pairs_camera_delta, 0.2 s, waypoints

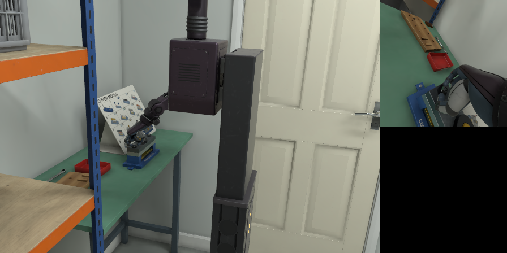R -247 90 1611, -3 96 29, -98 3 -21, 10, tips 13 24 90, 14 55 91, 5 38 53, -9 36 48, -19 35 43. Base. Camera 663, 4 -95 -30

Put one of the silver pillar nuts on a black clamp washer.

position x=+0 y=-2 z=+3 rotation rx=+0.9 ry=-13.8 rz=-4.4 grip=+1 thumb thumb_x=+0 thumb_y=+0 thumb_z=+0 index index_x=+0 index_y=+1 index_z=+0 middle middle_x=+0 middle_y=-1 middle_z=+2 ring ring_x=+0 ring_y=+0 ring_z=+1 little little_x=+0 little_y=+0 little_z=+1 | base forward=+0 left=+0 turn_left=+0.0
